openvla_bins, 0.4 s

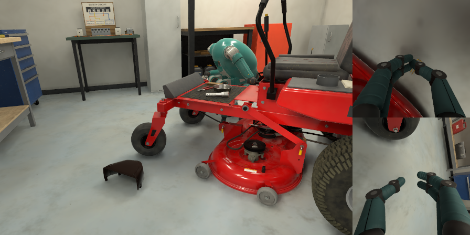R 214 -332 2584, -62 74 -27, -68 -68 -28, 25, tips 0 -22 145, 12 20 146, -12 20 146. L 433 89 2167, -20 98 5, 5 -4 100, 0, tips 0 4 144, 12 -4 146, -12 -5 146. Base. Camera 947, -3 -93 -37

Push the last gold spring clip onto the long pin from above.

128 128 128 128 128 128 50 128 128 128 128 128 128 128 128 128 129 127 131 149 205 124 0 128 128 128 128 128 128 128 128 128 128 128 128
